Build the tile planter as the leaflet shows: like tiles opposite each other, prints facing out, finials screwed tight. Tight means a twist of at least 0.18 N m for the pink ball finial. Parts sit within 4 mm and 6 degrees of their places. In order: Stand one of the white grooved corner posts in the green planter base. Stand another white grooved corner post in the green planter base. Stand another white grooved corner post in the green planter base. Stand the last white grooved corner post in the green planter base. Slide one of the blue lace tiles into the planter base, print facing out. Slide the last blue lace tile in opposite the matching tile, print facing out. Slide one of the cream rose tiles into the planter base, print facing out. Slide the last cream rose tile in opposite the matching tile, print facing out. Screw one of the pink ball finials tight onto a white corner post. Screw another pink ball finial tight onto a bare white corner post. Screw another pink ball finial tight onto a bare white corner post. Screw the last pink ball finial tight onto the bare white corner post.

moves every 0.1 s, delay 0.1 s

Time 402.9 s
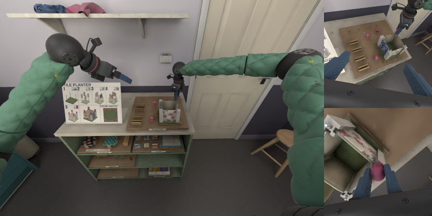C538 R530616431500600500569500572026e631532357 L456555378541566562584498446110e346597303

R500498498500553500500e490495505
R500498498500553500500
R499498498500555500500
R499498498500553500500
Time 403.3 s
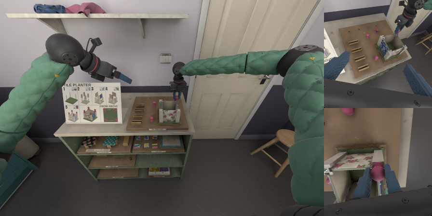C538 R531616431500600500600500499026e630530357 L456555378541566562584498446110e346597303

R499498498500555500500e490496505
R499497498500555500500
R499497498500554500500
R499497498500553500500e489496505
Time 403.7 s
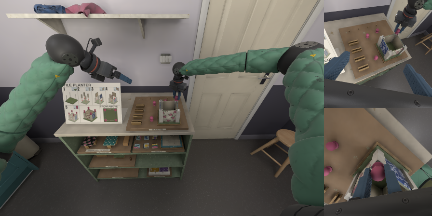C538 R531617431500600500559500419026e629527357 L456555378541566562584498446110e346597302

R499497498500554500500
R499497498500554500500
R499497499500542500500e490497505
R499497499500520500500
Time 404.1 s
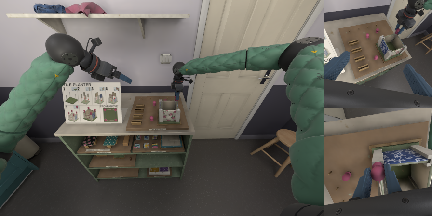C538 R531616431500600500498500400026e628523357 L456555378541566562584498446110e346597303

hold
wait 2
R499497498500500500510
R499497498500500500509
hold
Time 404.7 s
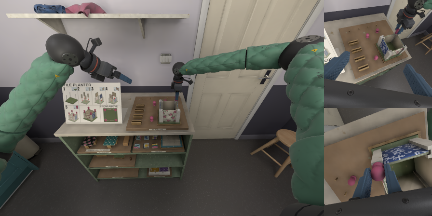C538 R531617431500600500494500400026e628523357 L456555378541566562584498446110e346597302

hold
R500499499500487500500
R500499499500466500500
R500499499500452500500e495511506
